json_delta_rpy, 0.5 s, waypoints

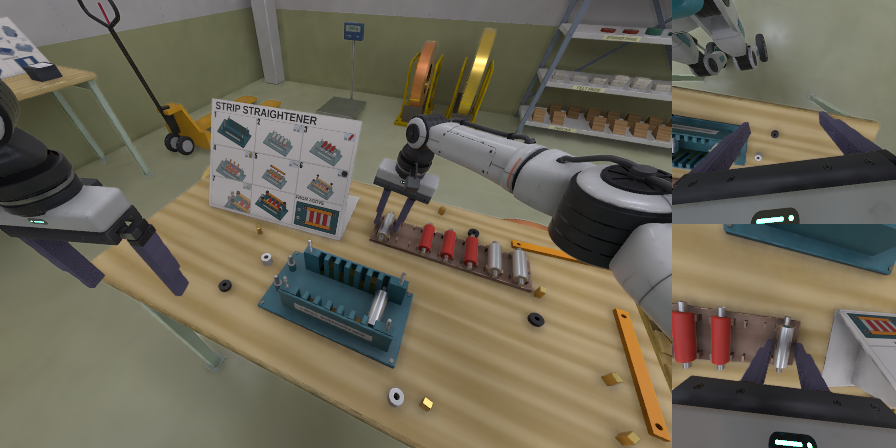R 636 -81 38, 4 14 -99, 30 94 15, 41. L 330 330 180, 0 0 -100, 0 100 0, 128. Base. Camera 150 8 518, 70 7 -72, 10 -100 0

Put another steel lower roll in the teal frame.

{"right": {"position": {"x": 0.4, "y": -0.2, "z": -7.0}, "rotation": {"roll": 0.1, "pitch": -0.6, "yaw": 0.0}, "grip": 0.01}, "left": {"position": {"x": 0.0, "y": 0.0, "z": 0.1}}, "base": {"forward": -0.2, "left": -0.1, "turn_left": 0.0}}
